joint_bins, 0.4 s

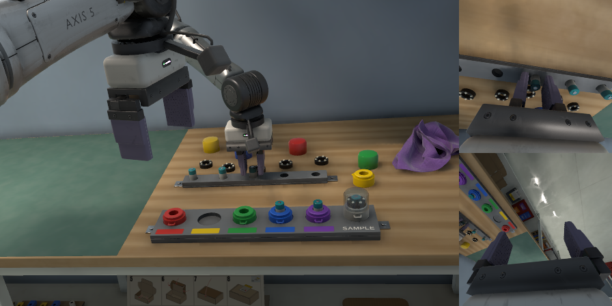R joints 79 11 -83 101 80 -97 89, 446 49 292, 0 0 -100, 0 -100 0, 94. L joints 17 68 -47 100 62 -68 -46, 384 458 38, 0 0 -100, -96 -27 0, 27. Torso joints 461. Base. Camera 772 -411 500, -41 82 -41, 91 40 -11

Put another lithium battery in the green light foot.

128 128 128 128 128 128 128 255 128 128 128 128 128 128 128 35 128 128 128 128
